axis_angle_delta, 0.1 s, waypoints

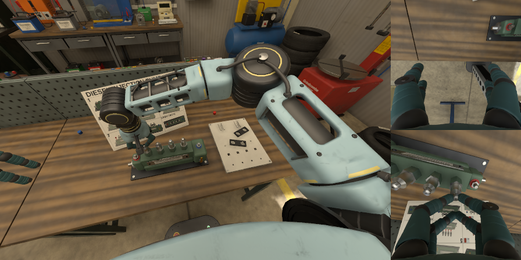R 441 123 178, 23 6 -97, -23 97 0, 5, tips 18 -11 130, 19 11 130, -19 5 128, -19 -5 128. L 315 399 305, 0 0 -100, 0 -100 0, 112, tips 19 66 131, 19 -66 131, -19 -66 131, -19 66 131. Base. Head -13 52. Camera 126 -13 596, 61 -14 -78, -22 -98 0

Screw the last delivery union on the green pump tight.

right position: -0.4 -1.7 0.0; rotation: 0.00 -0.01 -1.00 61.7; gripper: 0.0; thumb: 0.0 2.1 -1.2; index: 0.0 -3.1 -2.0; middle: 0.0 -2.6 -1.8; ring: 0.0 2.6 -1.7
left position: 0.1 -0.1 0.0; rotation: 0.64 -0.77 -0.06 0.1
base: 0.0 0.0 0.0
head: -0.2 0.0
